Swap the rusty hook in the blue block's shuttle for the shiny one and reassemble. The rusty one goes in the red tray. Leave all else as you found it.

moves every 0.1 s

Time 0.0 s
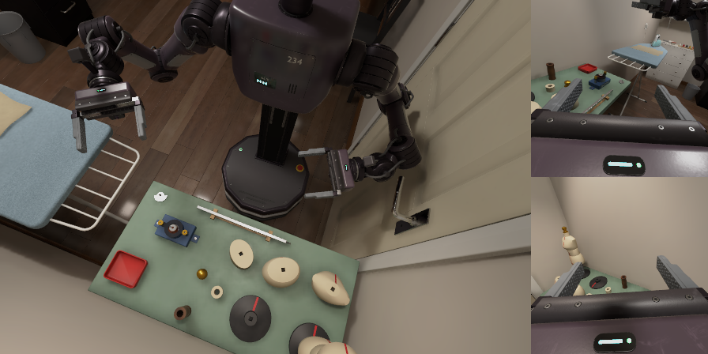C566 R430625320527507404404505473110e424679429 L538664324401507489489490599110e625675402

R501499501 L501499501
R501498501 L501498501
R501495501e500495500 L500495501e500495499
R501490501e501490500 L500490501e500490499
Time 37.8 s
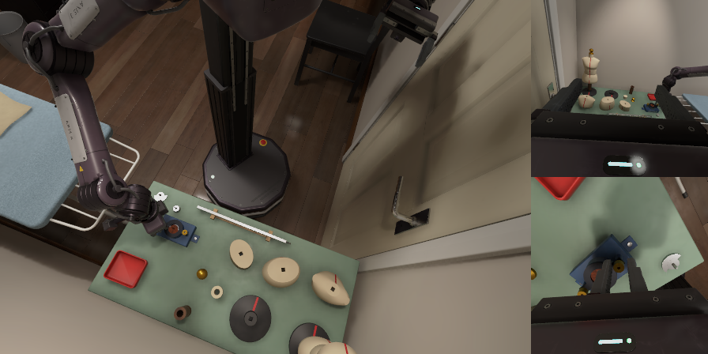C566 R435710299500600500454500589023e407603358 L580602372455508411411490544110e562613489

R501500500500554501500
R501499500500554501500e521524519
R500499501499554500500
R500500501500554500500
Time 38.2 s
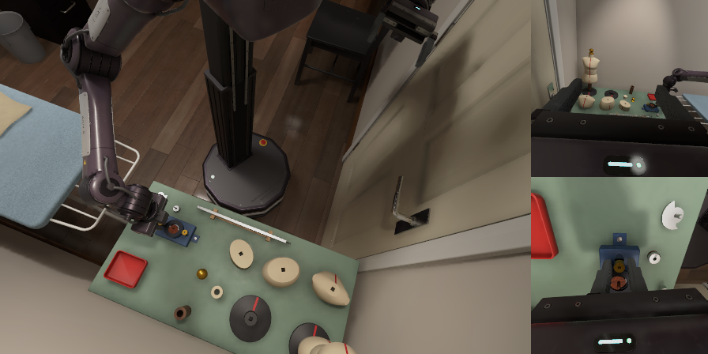C566 R435710299500600500535500594023e416613367 L580602372455508411411490544110e562613489

R500500501500554500500
R500499500500554500500
R500499501500554500500e531521511
R500500500500554501500
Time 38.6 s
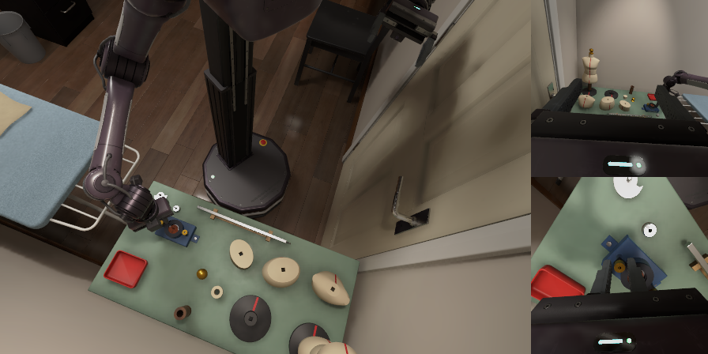C566 R435710299500600500593500537023e428622372 L580602372455508411411490544110e562613489

R500500501500554501500
R500499500500554500500
R500499500500551500486
R499500501500531500500
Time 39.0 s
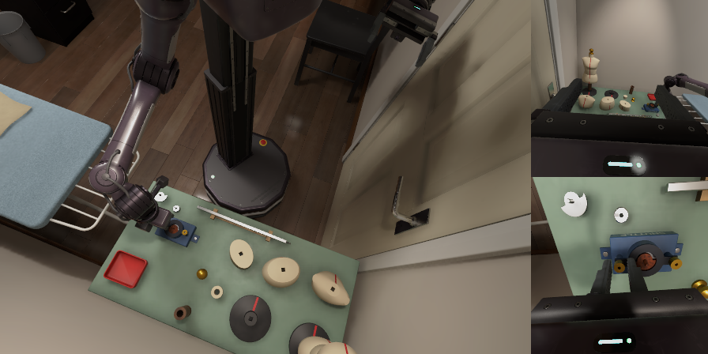C566 R435710299500600500593500462023e443629375 L580602372455507411411490544110e562613489

hold
hold
hold
R499500500500500501500
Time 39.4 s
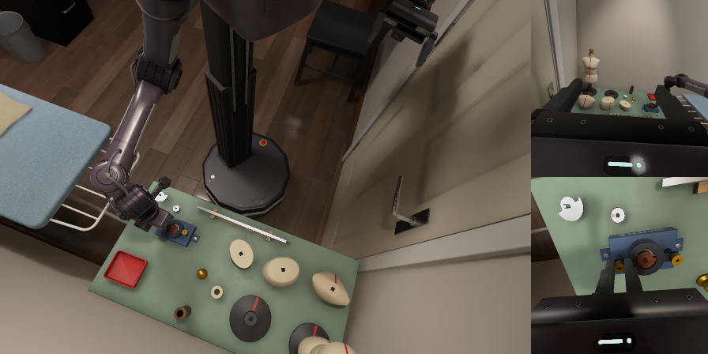C566 R435710299500600500592500460014e444630376 L580602372455507411411490544110e562613489

R499500500500500501494
hold
hold
R499499500500477500500
R500499500500454500500
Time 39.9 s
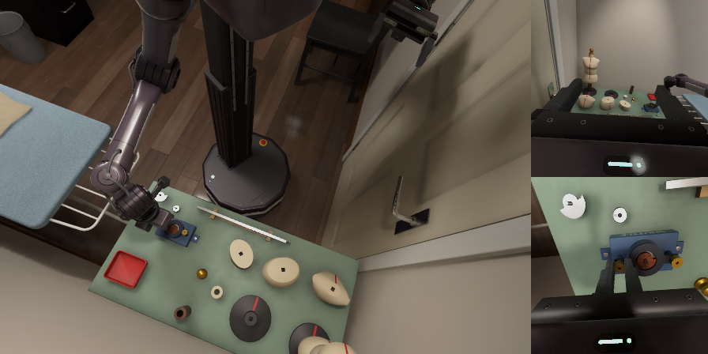C566 R435710299500600500596500473014e441629375 L580602372455507411411490544110e562613489

R500499500500446500500
R500499500500445500500
R500499500500446500500
R500499500500446500500e471481491
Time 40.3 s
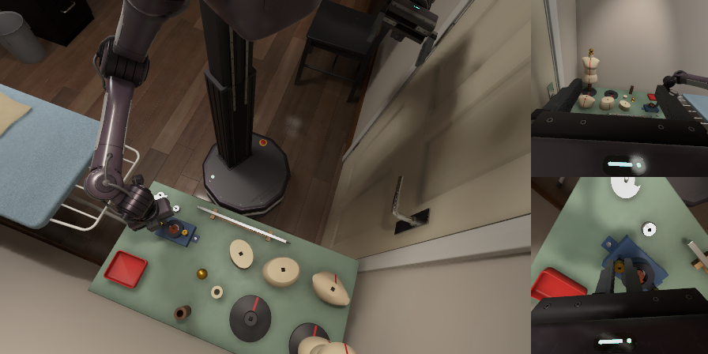C566 R435710299500600500585500553014e426621372 L580602372455507411411490545110e562613489

R500499501500446500500
R500499501500446500500
R500499501500445500500
R501499501500446500500
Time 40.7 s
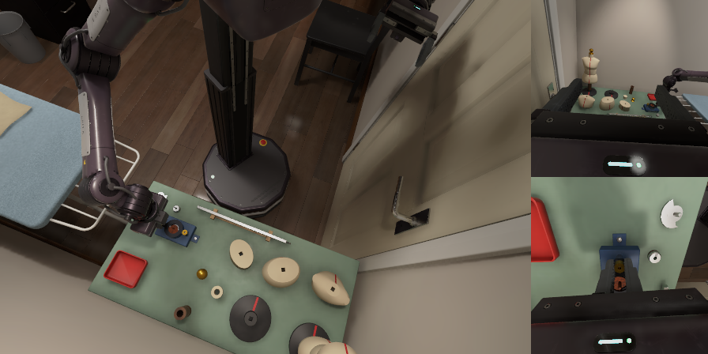C566 R435710298500600500518500598014e414611365 L580602372455507411411490544110e562613489

R501499501500446500500e482480483
R501499501500446500500
R501499501500446500500
R501499502501446500500
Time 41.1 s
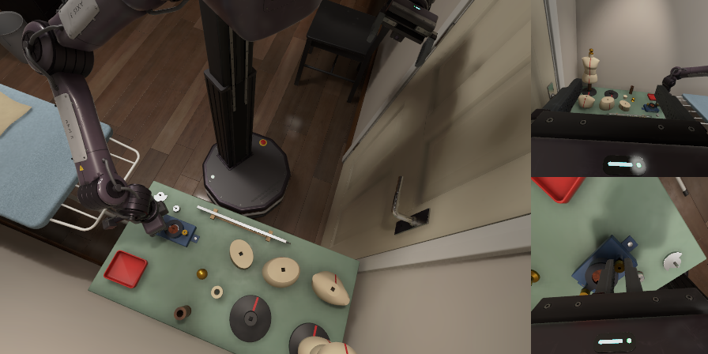C566 R435709298500600500439500580014e406601357 L580602372455508411411490544110e562613489

R501499502501446500500
R500498502500446500500e491477478
R500497502500446500500
R500497502500447500500
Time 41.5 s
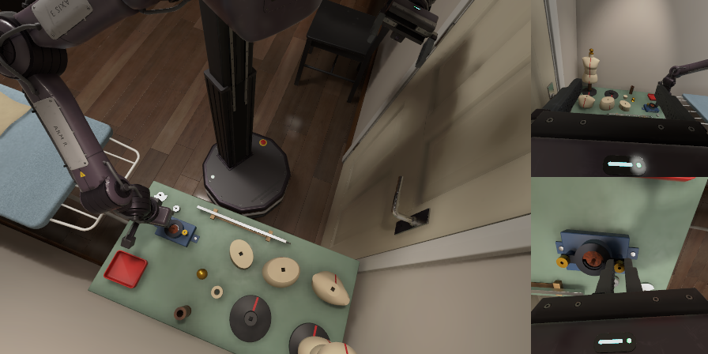C566 R435709298500600500400500508014e403591346 L580602372455508411411490544110e562613489

R500497502500447500500
R500497502500450500500e500481478
R500498502500469500500
hold
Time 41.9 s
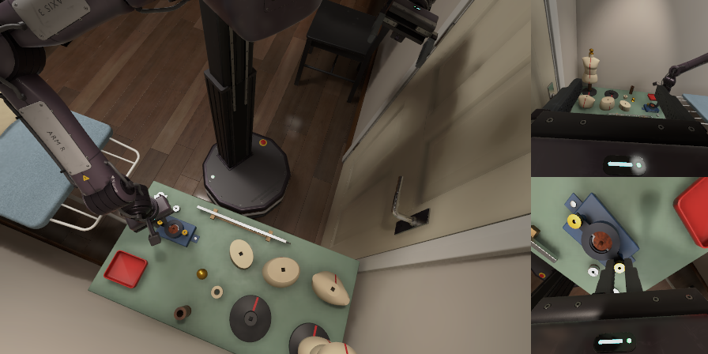C566 R435709298500600500417500444014e403583337 L580602372455508411411490544110e562613489

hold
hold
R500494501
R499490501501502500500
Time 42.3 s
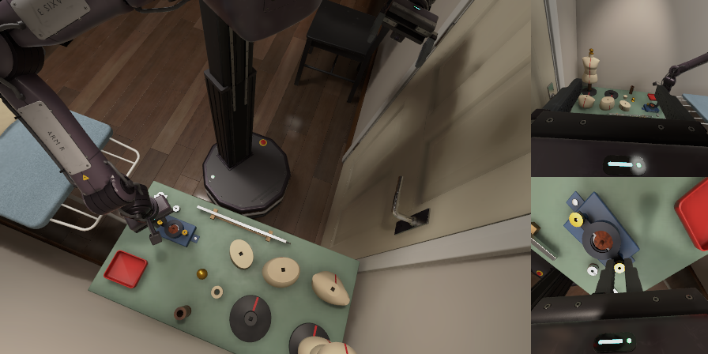C566 R435708298500600500418500443014e402582337 L580602372455508411411490544110e562613489

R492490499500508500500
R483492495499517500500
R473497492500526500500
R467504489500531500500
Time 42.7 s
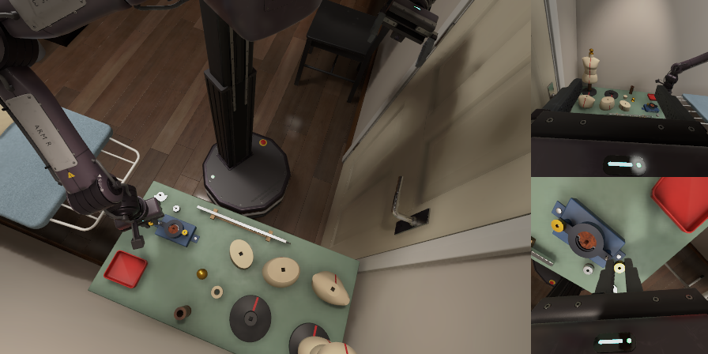C566 R428705296500600500406500465015e401581339 L580602372455507411411490544110e562613489

R471517490500534500500
R480529493499534501500
R490531497499528501500
R497527500500522500500
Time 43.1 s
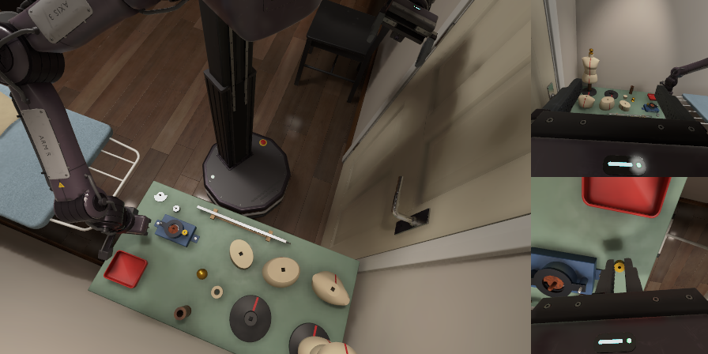C566 R418716292500600500401500513014e405593343 L580602372455508411411490544110e562613489

R500518501500512500500
R501510501499503501510
R500504501
R500501501500500500500
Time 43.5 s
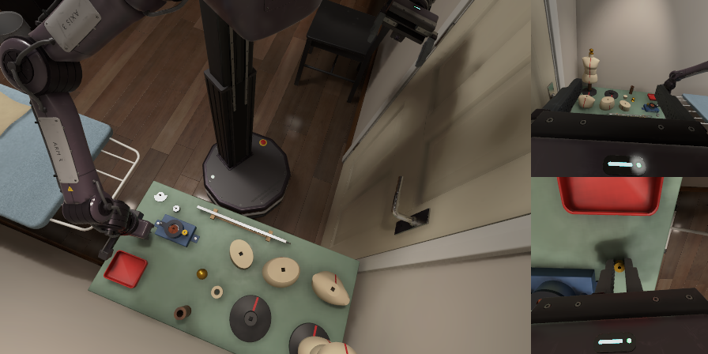C566 R419721292499600500403500524021e408598343 L580602372455508411411490544110e562613489

hold
hold
hold
hold
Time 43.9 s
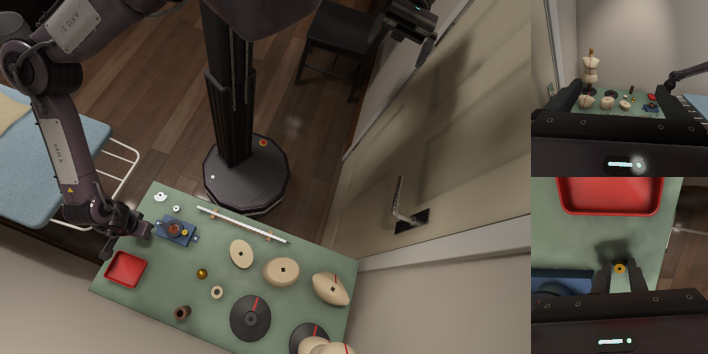C566 R418722292500600500403500524024e408598343 L580602372455508411411490544110e562613489

hold
hold
R500492501500502500503e497498505
R500485501500507500500
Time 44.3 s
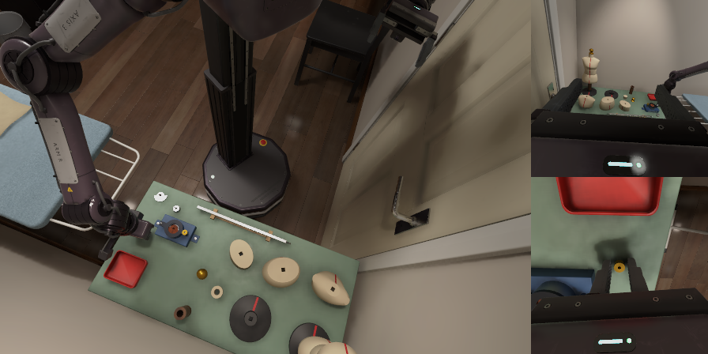C566 R418720292500600500403500525024e407598344 L580602372455508411411490544110e562613489

R501481501500521500500
R502479501499535500500
R505478501500544500500
R507478501500548500500
